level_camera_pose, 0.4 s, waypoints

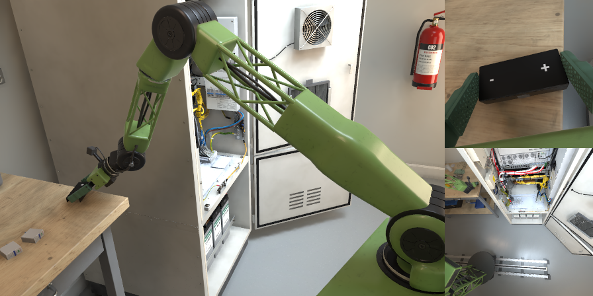R -512 670 1110, -83 56 6, 8 0 100, 99. Base. Camera 1603, -2 44 90, 100 5 0
R372668528417556506508500600099 B500500500

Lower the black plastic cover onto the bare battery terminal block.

R391659525417556507508500600089
